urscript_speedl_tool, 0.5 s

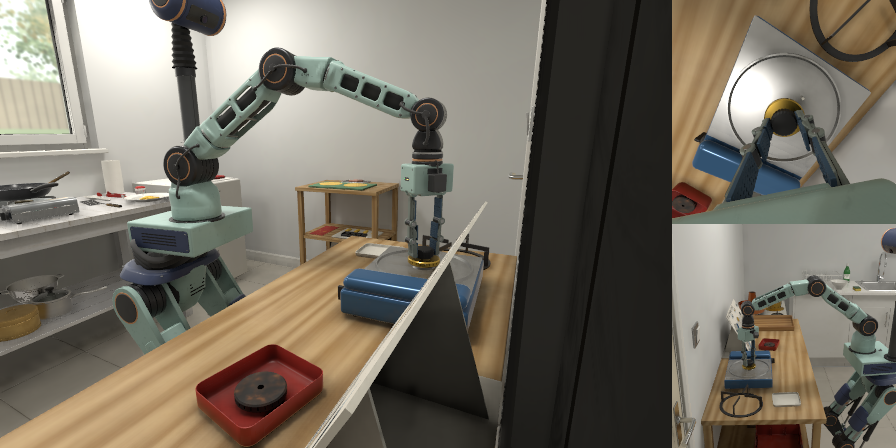R 193 244 775, 0 100 0, 95 0 32, 41. Base. Camera 354, 0 24 97, 100 2 0

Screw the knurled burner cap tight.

speedl(in_tool([0.000, 0.000, 0.001, -0.02, -0.01, 1.97]), a=5)
rq_move(195)
set_base([0.000, 0.000, 0.000])
